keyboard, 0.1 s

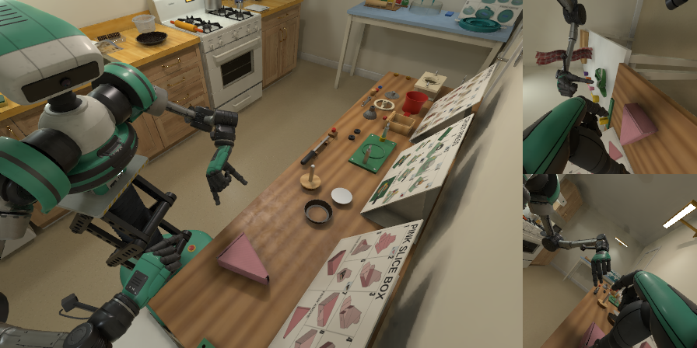R -232 594 286, 31 72 62, 33 -70 64, 65, tips 15 -8 124, 15 101 125, 6 44 75, -10 40 66, -22 39 59. L -107 606 505, 48 74 -46, 71 -2 70, 64, tips 15 7 125, 15 -101 125, 6 -44 74, -9 -40 66, -21 -39 60. Base. Camera 1658, -2 72 69, 100 2 0

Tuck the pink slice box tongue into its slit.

esc
